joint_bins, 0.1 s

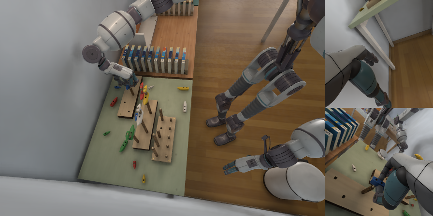R joints 81 31 -76 63 109 -99 -124, 709 -167 893, 1 15 -99, -89 45 6, 7, tips 24 37 133, 27 74 135, 9 55 79. L joints -32 13 18 121 30 -41 -13, 249 382 652, 0 0 -100, -100 0 0, 119, tips 21 14 152, 30 -130 154, 6 -130 154. Torso joints 531. Base. Camera 618 406 1627, -6 -46 -89, -96 27 -8

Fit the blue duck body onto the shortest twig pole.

128 126 127 125 128 126 128 0 128 128 128 128 128 128 128 128 128 128 128 128 128 128 128 128 255 128 128 128 128 128 128 128 128 128 128 128 128 128
